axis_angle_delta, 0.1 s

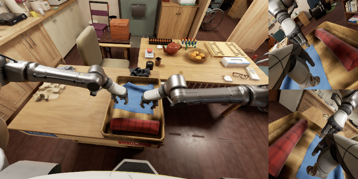R 465 -53 68, 0 1 -100, 10 100 1, 20, tips 14 26 134, 16 76 135, 6 47 80, -11 43 71. L 487 111 68, 0 0 -100, 6 100 0, 20, tips 14 -26 134, 17 -76 135, 6 -47 80, -11 -43 71. Base. Camera 132 5 638, 63 4 -78, 7 -100 0

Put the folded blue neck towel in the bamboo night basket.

right position: 0.0 0.0 0.1; gripper: 1.9; thumb: 0.0 0.0 0.0; index: -0.1 0.0 0.0; middle: 0.0 0.0 0.0; ring: 0.0 0.0 0.0
left position: 0.0 0.0 0.0; gripper: 1.9; thumb: 0.0 0.0 0.0; index: 0.0 0.0 -0.1; middle: 0.0 0.0 0.0; ring: 0.0 0.0 0.0
base: 0.0 0.0 0.0
